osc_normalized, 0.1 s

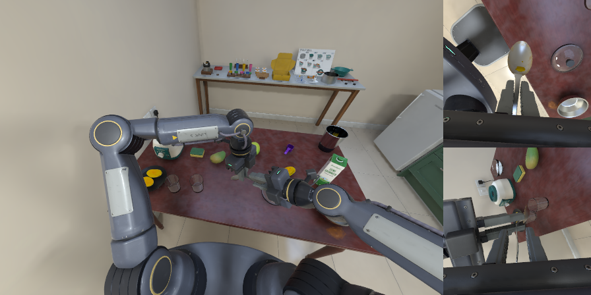R 333 -79 1146, 54 64 -55, -33 -44 -83, 26. L 365 -42 1113, -12 -16 -98, 79 -61 0, 10. Base. Head 6 46. Camera 52 7 1583, 69 7 -72, 10 -100 0

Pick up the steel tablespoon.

[0.000, 0.000, 0.000, 0.000, 0.000, 0.000, 1.00, 0.000, 0.000, 0.000, 0.000, 0.000, 0.000, 1.00, 0.000, 0.000, 0.000, 0.000, 0.000]
